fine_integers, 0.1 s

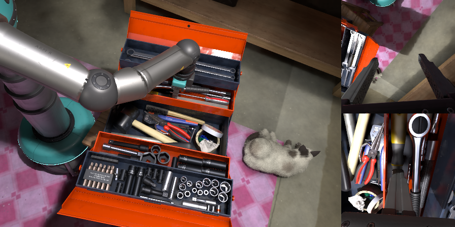R 475 -262 127, -3 3 -100, 53 85 1, 0. L 398 118 442, 0 0 -100, 0 100 0, 80. Camera 228 -680 897, 24 41 -88, 93 -35 9
47492,-26245,12718,-8505,-29852,-329,0,39752,11825,44223,8,-31414,-9,8000

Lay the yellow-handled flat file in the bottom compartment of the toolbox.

47764,-25648,12316,-8752,-29776,-336,0,39805,11818,44215,8,-31407,-8,8000
